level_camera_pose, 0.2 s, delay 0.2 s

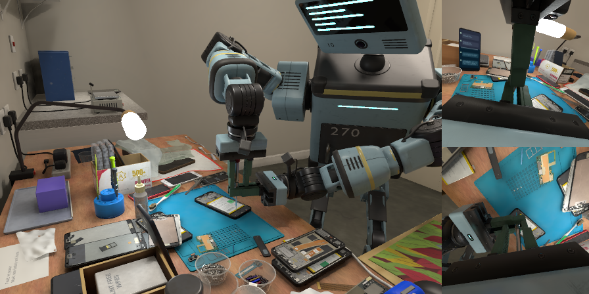R 45 307 700, -3 99 14, -97 1 -24, 26. L 32 334 702, -98 1 -18, -18 0 98, 8. Camera 1169, 0 30 95, 100 0 0
R511577425497599514403501476026 L508584425402501482482500598008

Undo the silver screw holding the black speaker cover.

R511577425497599517403501477026 L508584425402501482482500598000
